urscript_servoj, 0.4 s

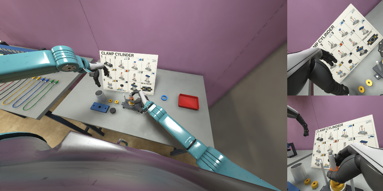R joints 24 2 -59 78 4 -13 75, 425 185 115, 2 86 -50, 96 12 25, 19, tips 16 30 124, 21 62 125, 4 67 125. L joints 79 81 -87 125 52 -59 55, 432 345 237, 0 0 -100, -100 -1 0, 74, tips 15 -2 125, 24 -91 126, 6 -92 125. Torso joints 436. Base. Head 14 54. Camera 102 18 633, 57 14 -81, 25 -97 0
servoj([0.4223, 0.0395, -1.0232, 1.3672, 0.0624, -0.2320, 1.3148]) # right
rq_move(204) # right
set_thumb([0.016, 0.030, 0.124]) # right
set_index([0.021, 0.062, 0.125]) # right
set_middle([0.004, 0.067, 0.125]) # right
servoj([1.3800, 1.4104, -1.5135, 2.1868, 0.9142, -1.0263, 0.9676]) # left
rq_move(59) # left
set_thumb([0.015, -0.002, 0.125]) # left
set_index([0.024, -0.091, 0.126]) # left
set_middle([0.006, -0.092, 0.125]) # left
set_torso([0.436])
set_base([0.000, 0.000, 0.0000])
set_head([0.2489, 0.9478])

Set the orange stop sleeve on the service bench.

servoj([0.4939, 0.0894, -1.0375, 1.6034, 0.0947, -0.4602, 1.3731]) # right
rq_move(251) # right
set_thumb([0.016, 0.038, 0.122]) # right
set_index([0.021, 0.059, 0.124]) # right
set_middle([0.004, 0.062, 0.124]) # right
servoj([1.3785, 1.4092, -1.5146, 2.1851, 0.9122, -1.0249, 0.9685]) # left
rq_move(58) # left
set_base([0.000, 0.000, -0.0001])
